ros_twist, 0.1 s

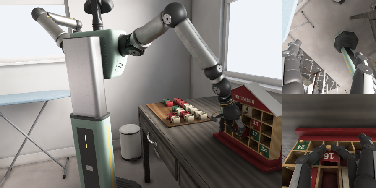R -52 -776 898, 17 -32 -93, 76 64 -8, 7, tips 0 -14 145, 23 78 145, 0 11 146, -23 78 145. L 358 430 1197, 0 0 -100, 0 -100 0, 126, tips 0 76 145, 23 -74 147, 0 -74 147, -23 -74 147. Base. Camera -964 -727 1303, 88 41 -24, 41 -91 -5

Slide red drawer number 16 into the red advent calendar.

right_twist: {linear: {x: 0.009, y: -0.001, z: 0.006}, angular: {x: 0.00, y: 0.00, z: 0.00}}
right_gripper: {position: 0.000}
right_thumb: {thumb_x: 0.000, thumb_y: 0.000, thumb_z: 0.000}
right_index: {index_x: 0.000, index_y: 0.000, index_z: 0.000}
right_middle: {middle_x: 0.000, middle_y: 0.000, middle_z: 0.000}
right_ring: {ring_x: 0.000, ring_y: 0.000, ring_z: 0.000}
left_twist: {linear: {x: 0.000, y: 0.000, z: 0.000}, angular: {x: 0.00, y: 0.00, z: 0.00}}
left_gripper: {position: 0.126}
left_thumb: {thumb_x: 0.000, thumb_y: 0.000, thumb_z: 0.000}
left_index: {index_x: 0.000, index_y: 0.000, index_z: 0.000}
left_middle: {middle_x: 0.000, middle_y: 0.000, middle_z: 0.000}
left_ring: {ring_x: 0.000, ring_y: 0.000, ring_z: 0.000}
cmd_vel: {linear: {x: 0.000, y: 0.000}, angular: {z: 0.00}}
